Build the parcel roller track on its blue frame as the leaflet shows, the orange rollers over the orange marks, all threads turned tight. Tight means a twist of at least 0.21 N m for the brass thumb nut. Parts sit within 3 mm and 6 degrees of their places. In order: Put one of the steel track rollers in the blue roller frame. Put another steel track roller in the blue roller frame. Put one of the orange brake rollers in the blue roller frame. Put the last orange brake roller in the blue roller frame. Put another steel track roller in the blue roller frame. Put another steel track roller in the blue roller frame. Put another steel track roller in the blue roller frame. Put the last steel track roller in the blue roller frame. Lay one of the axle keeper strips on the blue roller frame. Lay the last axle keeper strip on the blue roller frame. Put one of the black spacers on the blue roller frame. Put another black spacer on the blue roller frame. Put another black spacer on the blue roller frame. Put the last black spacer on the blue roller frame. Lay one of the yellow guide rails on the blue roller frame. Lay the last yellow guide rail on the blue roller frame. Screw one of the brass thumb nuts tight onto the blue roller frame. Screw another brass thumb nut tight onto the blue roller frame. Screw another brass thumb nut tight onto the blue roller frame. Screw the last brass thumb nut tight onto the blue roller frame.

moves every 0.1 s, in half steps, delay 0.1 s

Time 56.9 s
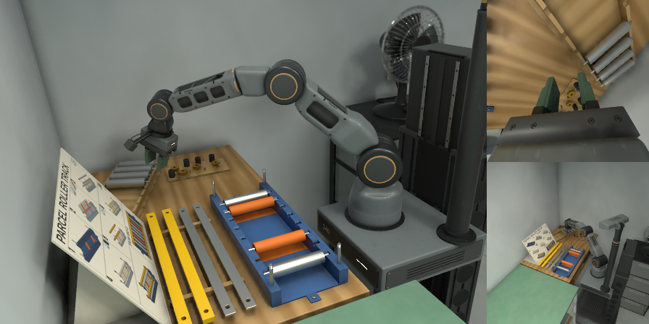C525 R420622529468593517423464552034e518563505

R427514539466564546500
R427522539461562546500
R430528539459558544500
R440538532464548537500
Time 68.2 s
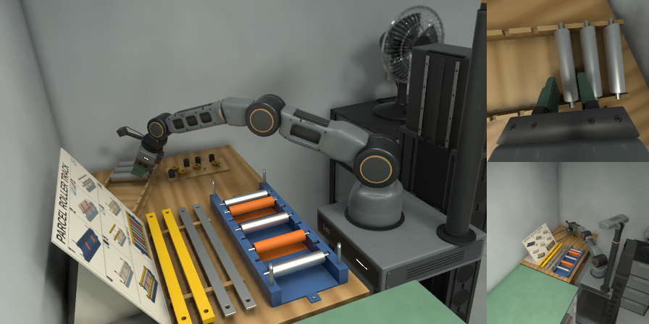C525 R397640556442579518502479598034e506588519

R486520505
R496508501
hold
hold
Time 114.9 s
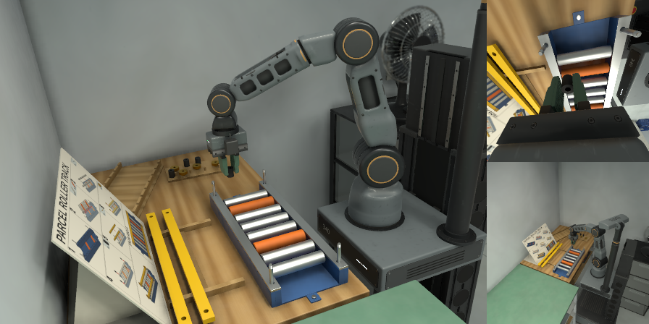C525 R479618495499600500594501535019e559539494

R529502379
R528502378
R528502378
R529502379
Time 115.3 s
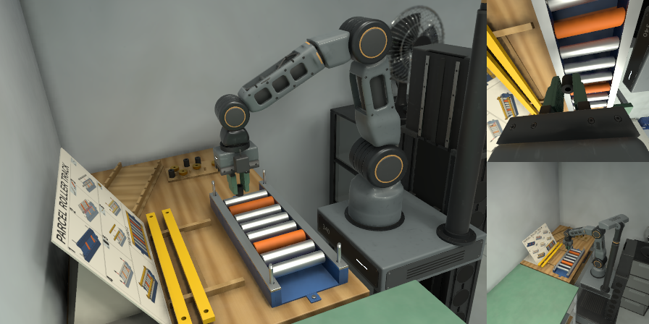C525 R486619469499600500594501535019e562538490

R529504379
R529506376
R529506376
R529508379
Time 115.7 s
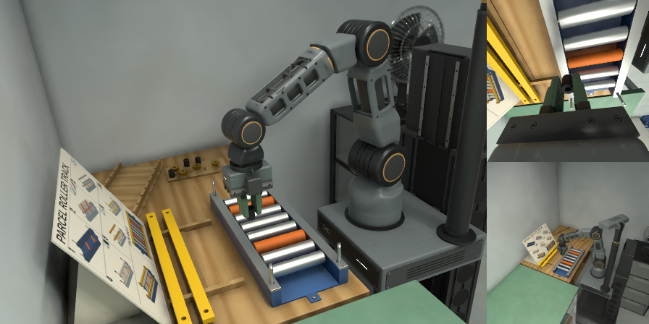C525 R493619443499600500594501535019e560539484

R527510381
R523516393
R519520416
R513518447
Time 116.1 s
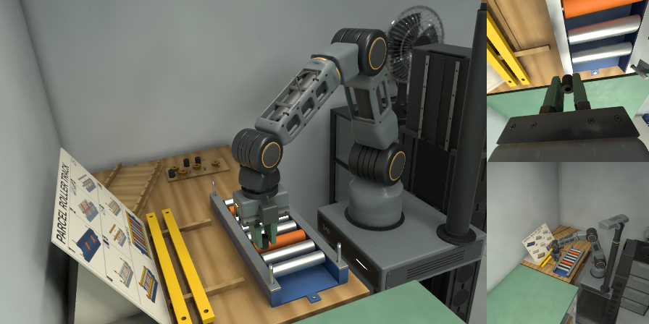C525 R499621419500600500594500535019e555542474

R505510476
hold
R499500499
hold
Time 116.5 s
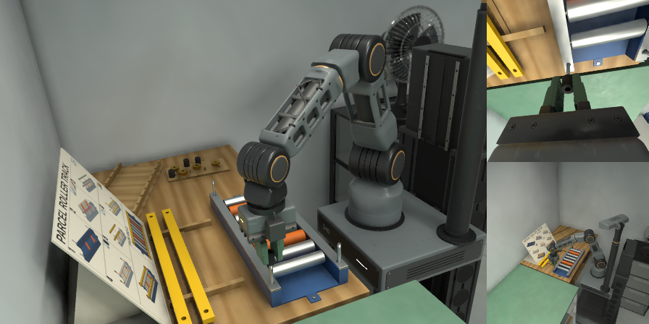C525 R501623412500600499594500535019e554544470

R500502500
R501504501
R503508500
R501514499
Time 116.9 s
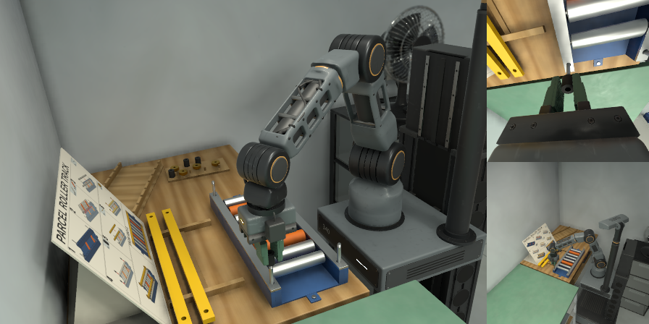C525 R501624412500600499594500535019e554544470

R500518500
R499518501
R500514500
hold
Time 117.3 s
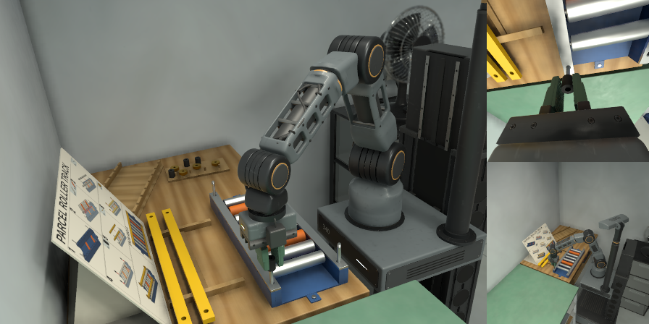C525 R501627411500600499594501535019e553545469

hold
R500502500
R501494501
hold
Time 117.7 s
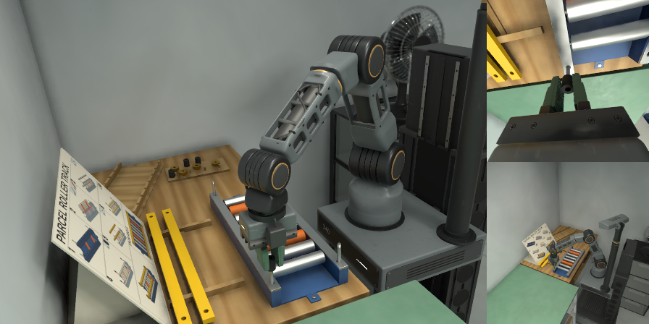C525 R501627411500600499594500535019e553545469

hold
R497502500
R500506500
R500510500
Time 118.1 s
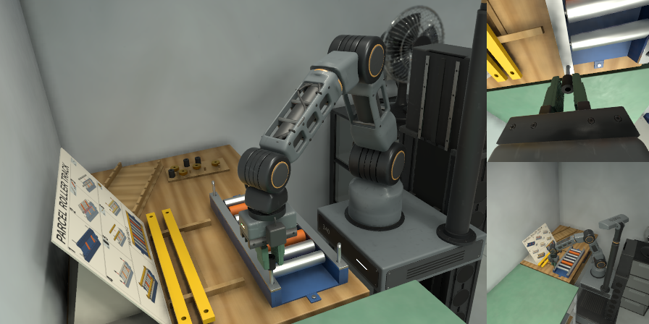C525 R501626412500600499594500535019e553544470

R500510500
hold
R500502500
hold
hold
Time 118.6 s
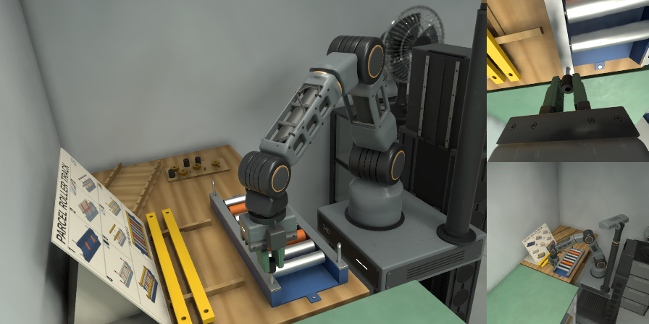C525 R501628412500600499594500535019e553545469

R500510500
R500522500
R500530500
R500530500
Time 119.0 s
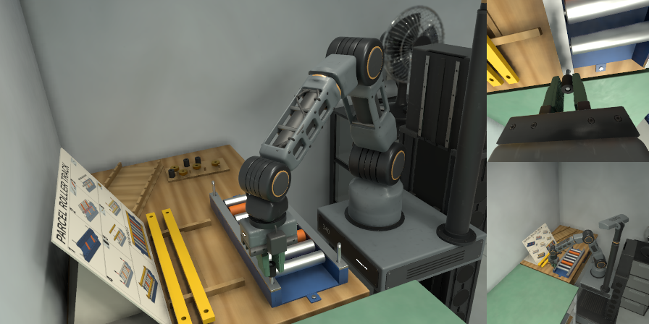C525 R501631411500600499594500535019e552545468

R500524500
R500518500
hold
hold
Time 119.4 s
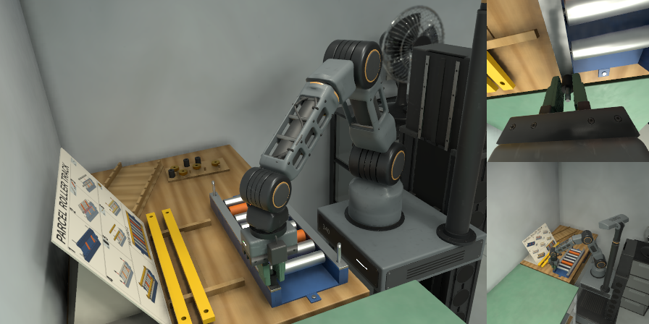C525 R501636411500600499594500535019e551546467

R499500501500500500510
hold
hold
hold
R500496500
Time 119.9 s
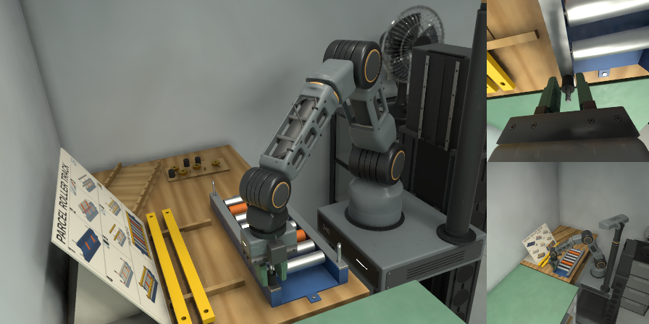C525 R501636412500600499594500535029e550546467

R500474500
R498450504
R491436528500502500500
R480436560
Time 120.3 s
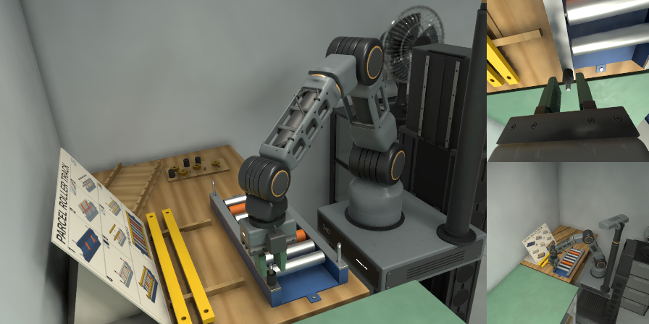C525 R500629413500600499594501535029e552545469

R469454592500502500500
R464472614
R461484622501504499500
R460490623
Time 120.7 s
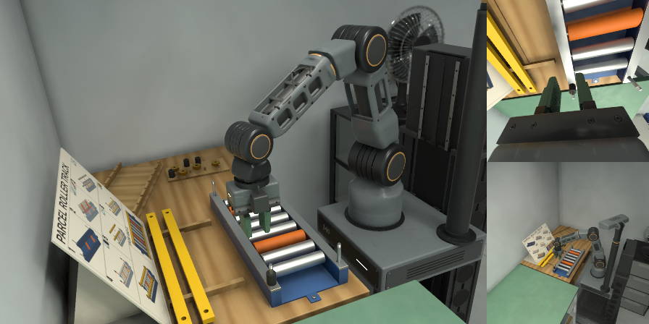C525 R493620433500600499594501533029e557541479

R460494623501504501500
R461494625
R460494626501502499500
R458498625501502499500
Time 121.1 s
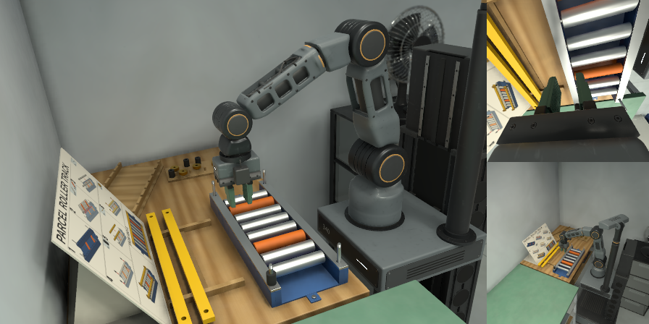C525 R485618460500600499595501531029e559539487

R458500625501504501500
R461500625
R460500623503502500500
R458502625501504499500
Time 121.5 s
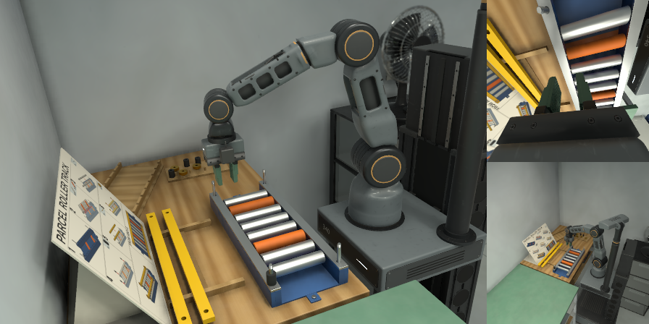C525 R476618487500600499596501529029e556540492

R458504625
R458504625501502501500
R458506625501502501500
R460508626503504500500
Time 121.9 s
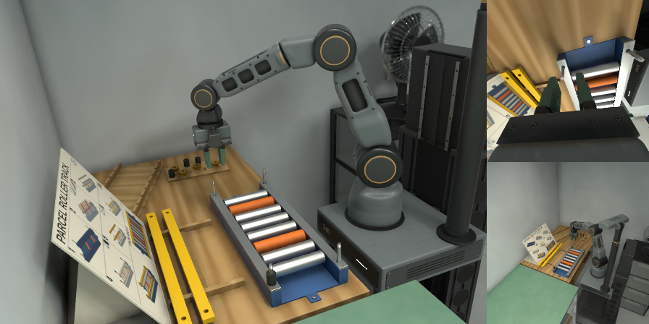C525 R467618514500600499596500526029e547543498

R460510626
R458512625500502500500
R457516623500504500500
R458522625
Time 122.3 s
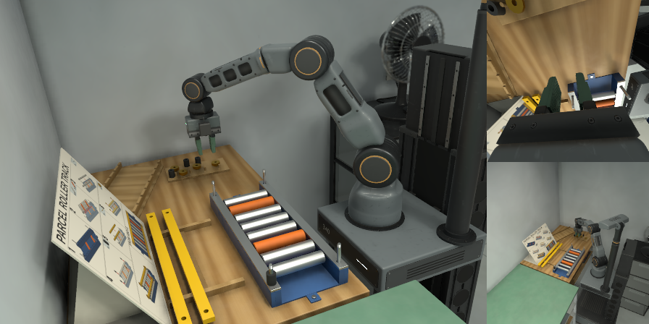C525 R458619541500600499597500524029e536550509

R460528623501502501500
R460536621501502501500
R461548614501504501500
R466560604
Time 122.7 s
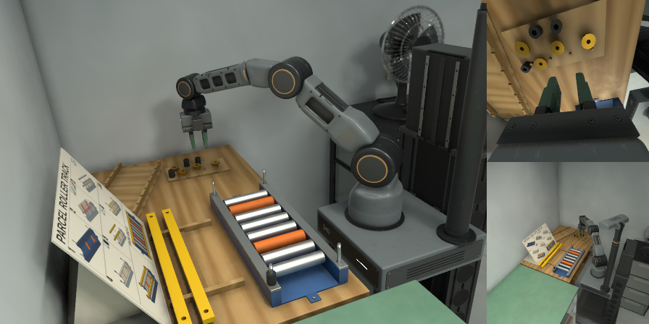C525 R450625567500600499598500522029e523565523

R475568573
R486566541
R492542515
hold
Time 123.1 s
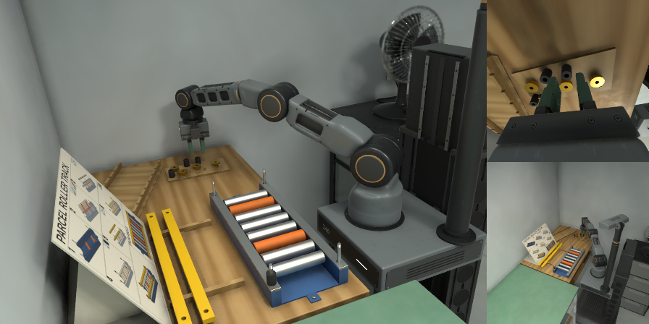C525 R445638581500600500598500521029e516584534

hold
hold
R500516500
R499528499
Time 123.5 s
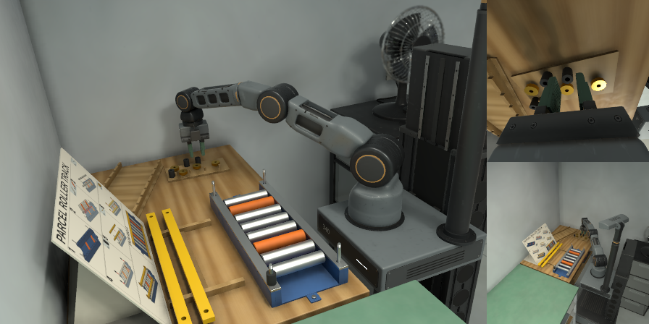C525 R445639581499600500598501521029e515585534

R499530499
R500522500
R500512500
hold
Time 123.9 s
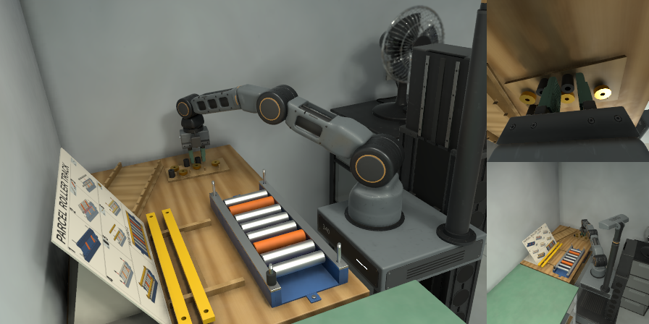C525 R445645581500600500598500521029e515586534

hold
hold
R500498500500500500472
hold
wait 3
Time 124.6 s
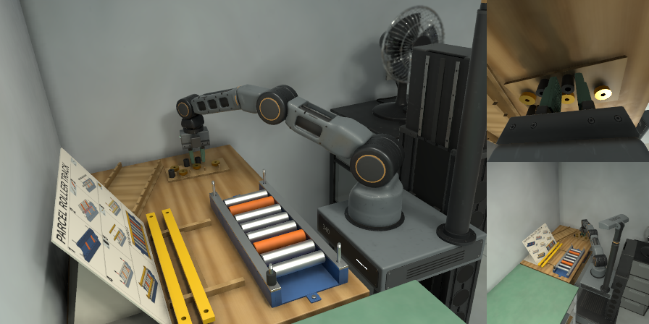C525 R445645581500600500598500521022e515586534

hold
hold
hold
R500488500
R501464499
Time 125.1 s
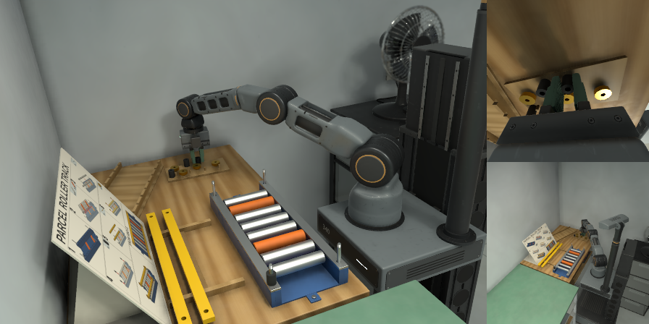C525 R445645581500600500598500521019e515586534

R509440483
R525426457
R540426429
R551438411
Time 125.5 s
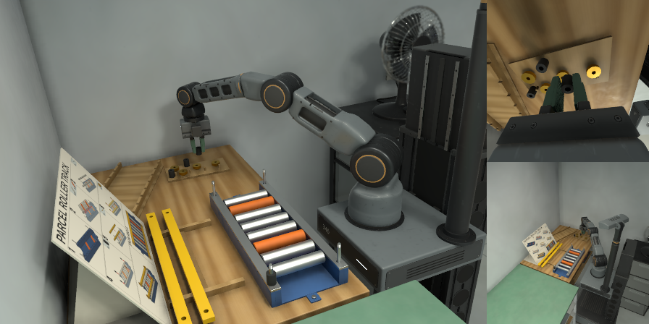C525 R449632575499600500598501521019e518576531

R559456400
R562468394
R563474391
R564480390
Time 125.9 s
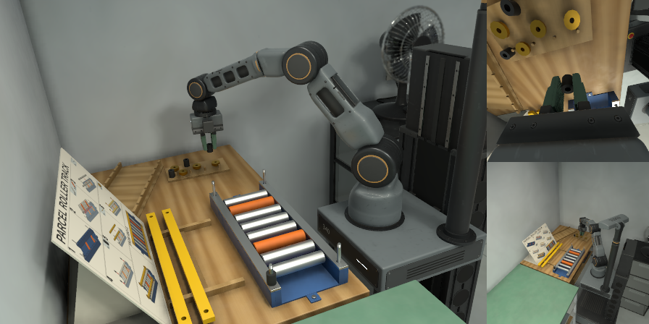C525 R462623553499600500598501521019e532554517

R564484390
R564488390
R563492389
R563494389
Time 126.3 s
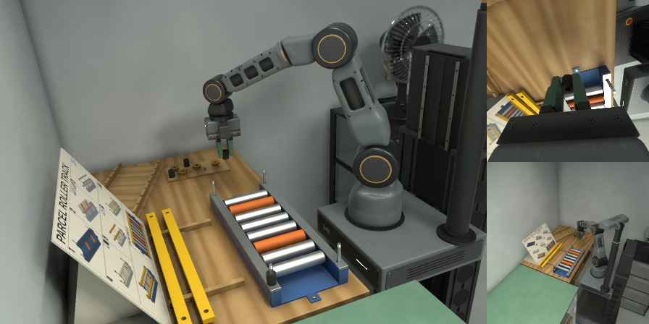C525 R476620529499600500598501521019e549543504

R564496390499498499500
R564496390
R563498389
R563500389
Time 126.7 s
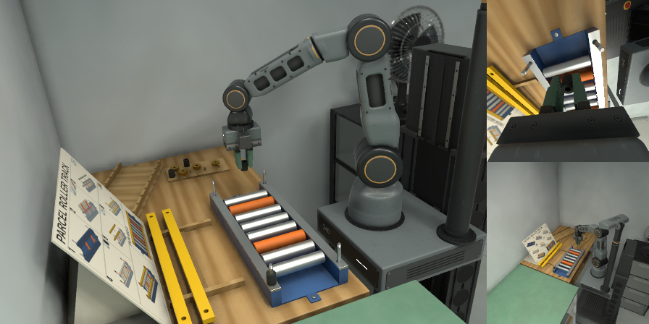C525 R490619505499600500598501522019e566538495

R563500389
R563500389
R563500389
R563500389
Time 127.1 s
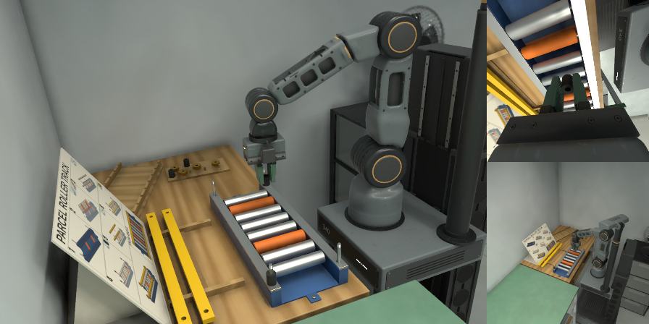C525 R504619481499600500598501522019e580537494

R563502389
R563502389
R563502389
R563504386
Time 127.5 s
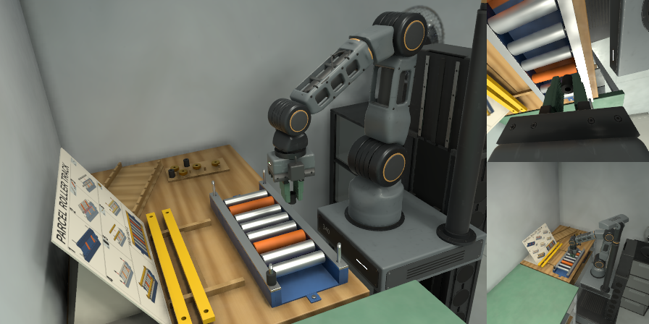C525 R518620457499600500598501522019e584538499

R561506387500498500500
R561510390
R555514401497500500500
R543518421
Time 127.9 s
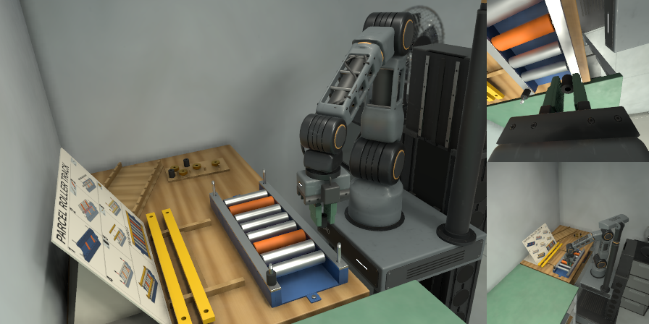C525 R532621434499600500597501523019e578537497

R527516447
R512508475
hold
hold
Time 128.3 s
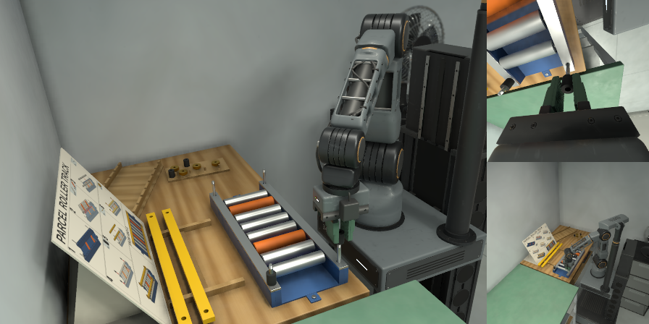C525 R537624425499600499597501523019e574537492

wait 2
R500502500
R500506500
R500512500
R500516500
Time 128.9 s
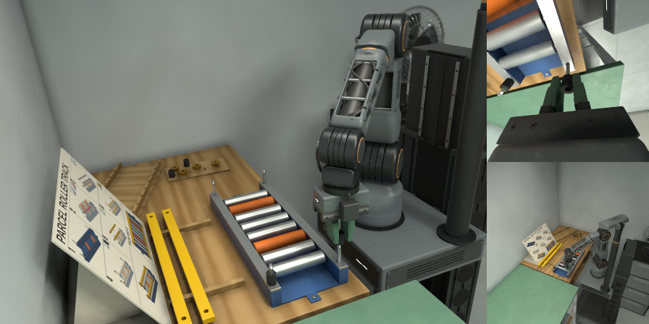C525 R537624425499600499597501523019e574537491

R500518500
R500518500
hold
hold
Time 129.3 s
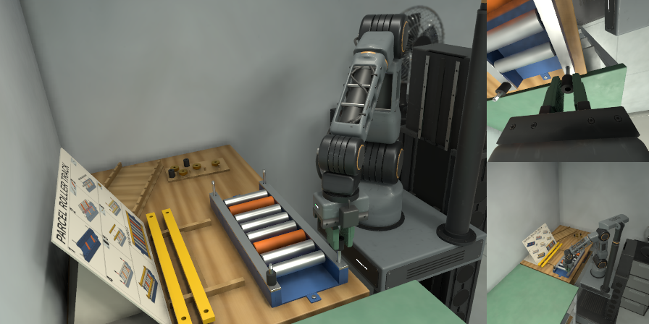C525 R537628425499600499597501523019e573537490

R500500500
hold
R500502500
R500510500
R500522500
